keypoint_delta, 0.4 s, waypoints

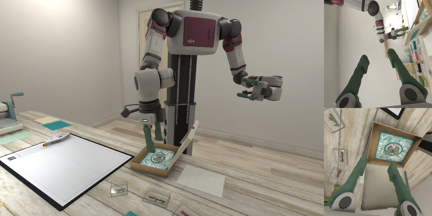R -19 255 505, 12 99 12, 34 -16 93, 55. L 361 92 718, -91 -18 -38, -16 98 -9, 50. Camera 1128, 1 26 97, 100 -2 0

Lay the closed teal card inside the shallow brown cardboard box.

done
